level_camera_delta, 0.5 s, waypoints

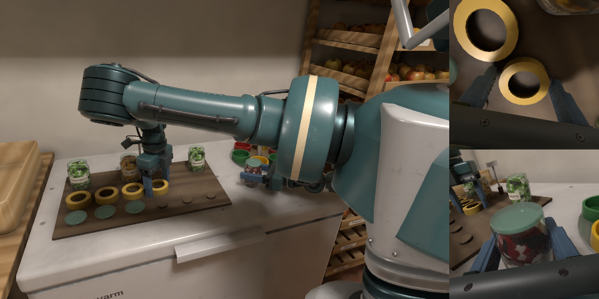R 96 457 755, -92 10 38, 38 0 92, 56. L -180 482 686, 0 100 0, 40 0 92, 73. Base. Camera 506, 2 45 89, 100 -5 0

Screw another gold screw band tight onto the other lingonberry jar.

R499500500500500500492 L500500500500500500448 B499500500
